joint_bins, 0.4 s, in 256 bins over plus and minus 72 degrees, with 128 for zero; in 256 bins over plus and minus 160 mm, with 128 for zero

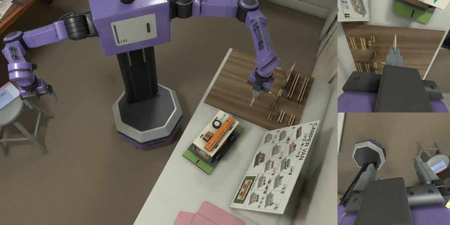R joints 135 108 68 124 -26 -152 82, 330 -460 231, 0 0 -100, 0 -100 0, 94. L joints 90 70 98 87 -52 -115 5, 533 441 193, 6 -1 -100, -76 -64 -3, 0. Torso joints 739. Base. Camera 1124 -91 1298, -48 11 -87, 27 96 -3

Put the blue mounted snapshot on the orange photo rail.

128 128 129 128 129 128 128 255 133 110 125 132 123 130 144 0 127 128 128 128
